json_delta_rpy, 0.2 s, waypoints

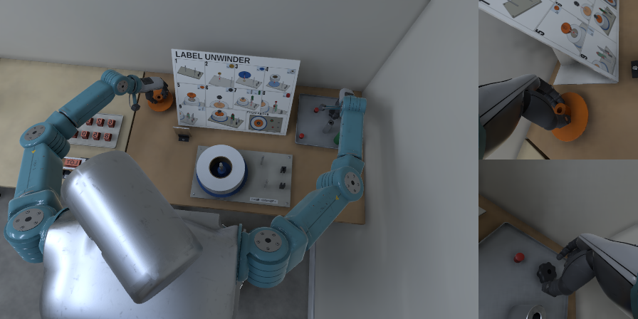R 619 -508 53, -1 0 -100, 96 -27 -1, 38, tips 15 11 124, 15 83 125, 6 44 74. L 604 177 44, 0 -1 -100, -73 68 0, 23, tips 16 -26 125, 21 -64 126, 4 -64 126. Base. Camera 34 -185 1077, 32 3 -95, 10 -100 0

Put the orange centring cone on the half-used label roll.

{"right": {"position": {"x": 0.2, "y": -0.3, "z": -0.2}, "grip": 0.38, "thumb": {"thumb_x": 0.0, "thumb_y": -0.1, "thumb_z": 0.0}, "index": {"index_x": 0.0, "index_y": 0.1, "index_z": -0.1}, "middle": {"middle_x": 0.1, "middle_y": 0.3, "middle_z": -0.3}}, "left": {"position": {"x": -19.7, "y": -1.5, "z": 61.3}, "rotation": {"roll": 0.1, "pitch": 0.0, "yaw": -6.6}, "grip": 0.06, "thumb": {"thumb_x": 1.0, "thumb_y": -21.0, "thumb_z": -6.0}, "index": {"index_x": -0.4, "index_y": 13.8, "index_z": -4.7}, "middle": {"middle_x": -0.2, "middle_y": 8.4, "middle_z": -3.7}}, "base": {"forward": -0.1, "left": 0.1, "turn_left": 0.0}}
